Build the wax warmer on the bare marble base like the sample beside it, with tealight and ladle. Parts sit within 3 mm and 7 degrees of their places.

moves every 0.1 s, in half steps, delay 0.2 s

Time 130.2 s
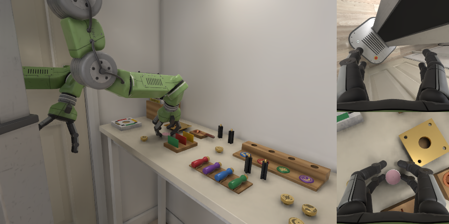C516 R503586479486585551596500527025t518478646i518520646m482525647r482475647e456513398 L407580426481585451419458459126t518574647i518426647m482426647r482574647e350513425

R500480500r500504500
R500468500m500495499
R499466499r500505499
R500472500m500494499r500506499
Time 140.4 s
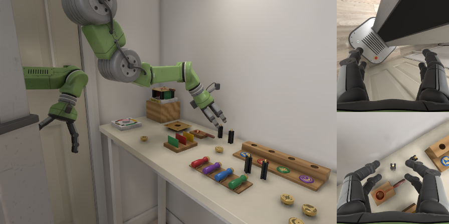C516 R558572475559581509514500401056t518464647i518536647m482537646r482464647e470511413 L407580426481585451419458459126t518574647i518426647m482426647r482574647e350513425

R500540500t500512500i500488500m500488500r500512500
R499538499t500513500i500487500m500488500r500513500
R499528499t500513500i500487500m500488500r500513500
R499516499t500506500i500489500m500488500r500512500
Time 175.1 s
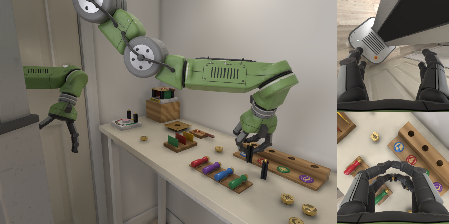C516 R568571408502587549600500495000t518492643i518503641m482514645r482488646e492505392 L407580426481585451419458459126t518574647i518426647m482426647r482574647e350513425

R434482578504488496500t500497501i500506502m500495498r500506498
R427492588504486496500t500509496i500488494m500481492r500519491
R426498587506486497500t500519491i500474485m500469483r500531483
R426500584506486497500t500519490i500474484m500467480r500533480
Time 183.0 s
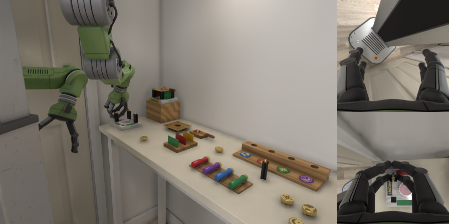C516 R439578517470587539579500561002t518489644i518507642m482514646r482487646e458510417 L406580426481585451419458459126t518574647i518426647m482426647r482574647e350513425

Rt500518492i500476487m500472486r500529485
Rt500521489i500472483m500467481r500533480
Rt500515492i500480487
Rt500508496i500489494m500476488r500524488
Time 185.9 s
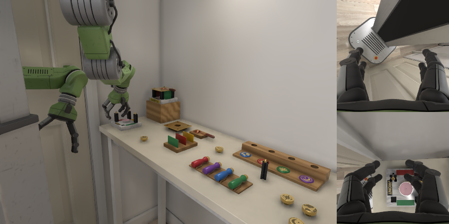C516 R439578517470587539579500561055t518465647i518536647m482535647r482465647e458510417 L406580426481585451419458459126t518574647i518426647m482426647r482574647e350513425

R500474497
R504450496500502500500
R531440483500508500500
R560448461500512500500
R583468447500516500500
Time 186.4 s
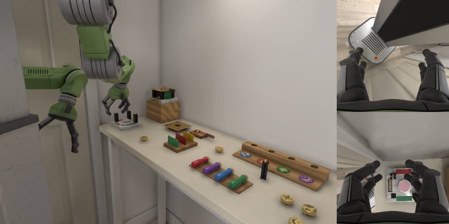C516 R442570516471587540581500559055t518465647i518535647m482535647r482465647e458510414 L406580426481585451419458460126t518574647i518426647m482426647r482574647e350513425

R594488441500520500500
R600498438500520500500
R598500437500520500500e491508452 Le500498500
R596502437500520500500
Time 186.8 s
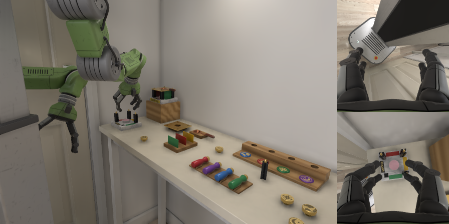C516 R459566506475587543587500549055t518465647i518535647m482535647r482465647e459510405 L407580426481585451419458459126t518574647i518426647m482426647r482574647e350513425

R596502434499522499500
R594502433499522499500
R594502430500520497500
R594500430500520497500
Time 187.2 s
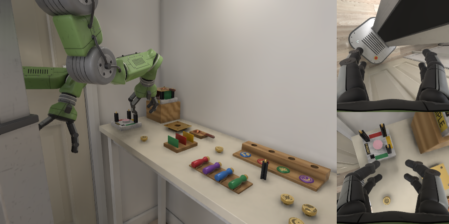C516 R479566493481587546593501536055t518465647i518535647m482535647r482465647e456510396 L407580426481585451419458459126t518574647i518426647m482426647r482574647e350513425

R593500431499522499500
R593500428499522499500
R590502426499522499500
R588502424499522499500
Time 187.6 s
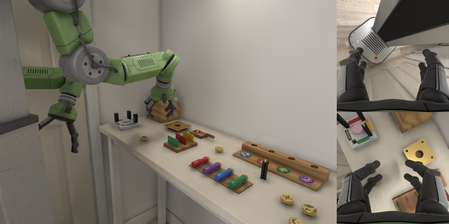C516 R499566479488587549598501522055t518465647i518535647m482535647r482465647e452510394 L407580426481585451419458459126t518574647i518426647m482426647r482574647e350513425

R588502424499520499500
R587500423499520499500
R585500421499522499500
R584500420499522499500
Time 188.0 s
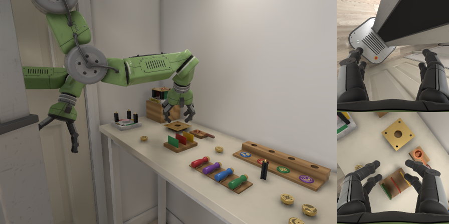C516 R518566463496587550600501508055t518465647i518535647m482535647r482465647e452510396 L407580426481585451419458459126t518574647i518426647m482426647r482574647e350513425

R585500419499522499500
R584500417499522499500
R583500416499522499500
R580500416499520499500
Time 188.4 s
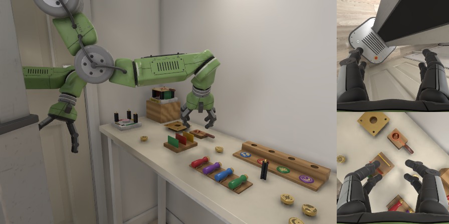C516 R536566447503586550600501492055t518465647i518535647m482535647r482465647e457510399 L407580426481585451419458459126t518574647i518426647m482426647r482574647e350513425

R578500414499520499500
R577500413499522499500
R576500412499522499500
R576498412499520499500
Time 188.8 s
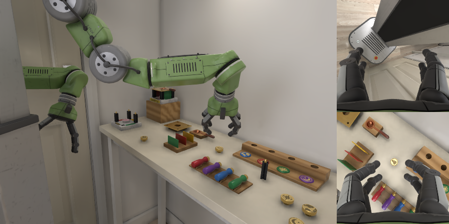C516 R553566429511586549597501477055t518465647i518535647m482535647r482465647e468509400 L407580426481585451419458459126t518574647i518426647m482426647r482574647e350513425

R573498412497520500500
R570500412497522500500
R566506416499520499500
R547514437499514499500
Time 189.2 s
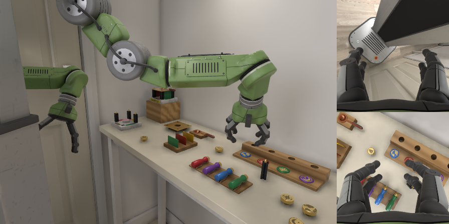C516 R571566408519587547592501461055t518465647i518535647m482535647r482465647e484506394 L407580426481585451419458459126t518574647i518426647m482426647r482574647e350513425

R526522462499510499500
R511518483
hold
hold
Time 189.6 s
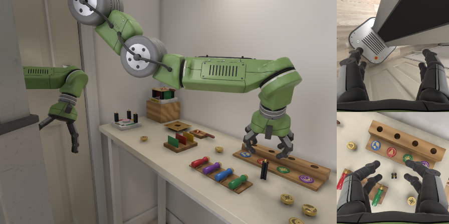C516 R579570399522586545589501455055t518465647i518535647m482535647r482465647e491504391 L407580426481585451419458459126t518574647i518426647m482426647r482574647e350513425

hold
hold
hold
hold
R497498503
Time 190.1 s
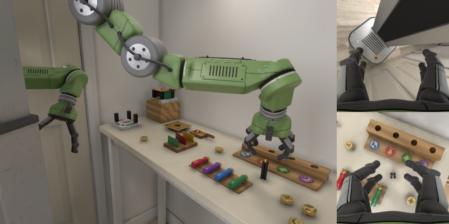C516 R579570399523587545589500454055t518465647i518535647m482535647r482465647e491504390 L407580426481585451419458459126t518574647i518426647m482426647r482574647e350513425

hold
hold
hold
R497514497500498500500t500506500i500494500m500494500r500506500
R497532497500494500500t500511500i500488500m500489500r500511500
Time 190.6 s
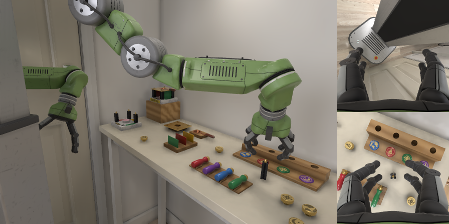C516 R579570399523587545589500454055t518465647i518535647m482535647r482465647e491504391 L407580426481585451419458459126t518574647i518426647m482426647r482574647e350513425

R497540500t500512500i500487500m500488500r500512500
R499540501t500513500i500487500m500487500r500512500
R497528500t500513500i500487500m500487500r500512500
R497516500t500503499i500495498m500496499r500504499
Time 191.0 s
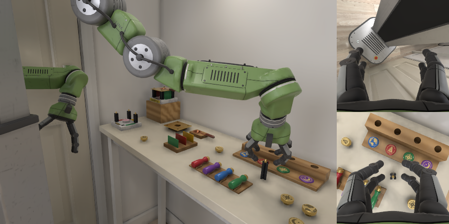C516 R579576399521587545590500457035t518475647i518526647m482526647r482474647e493504390 L407580426481585451419458459126t518574647i518426647m482426647r482574647e350513425

R499506499t500511496i500483493m500484494r500516494
Rt500503500i500496500m500496500r500504500
R499500499t500499501i500501501m500500501r500500501
Rt500505498i500492497m500487495r500513495
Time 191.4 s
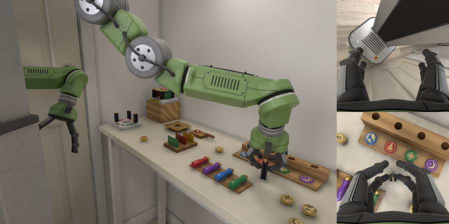C516 R579580399521587545590500457011t518486645i518513645m482514645r482485645e494505390 L407580426481585451419458459126t518574647i518426647m482426647r482574647e350513425

R497502500t500515492i500478488m500474486r500525487
Rt500516491i500478487m500473485r500526486
Rt500508496i500489494m500479490r500521490
Rt500500499i500499499m500489495r500511495
